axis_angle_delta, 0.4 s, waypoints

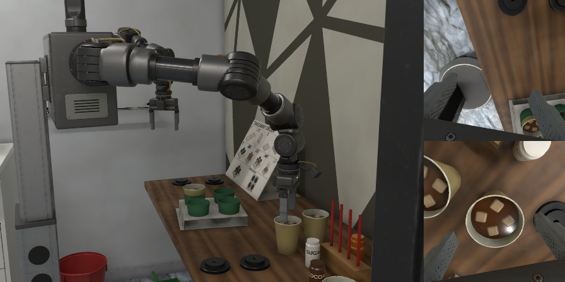R 585 -384 127, 0 0 -100, -69 -73 0, 100. L 415 330 287, 0 0 -100, 81 -59 0, 93. Base. Camera -119 -1550 614, 36 91 -20, 93 -37 -1

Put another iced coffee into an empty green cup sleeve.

right position: 0.0 0.0 -3.0; rotation: -0.31 -0.92 -0.25 0.1
left position: 0.0 0.0 0.0
base: 0.0 0.0 0.0
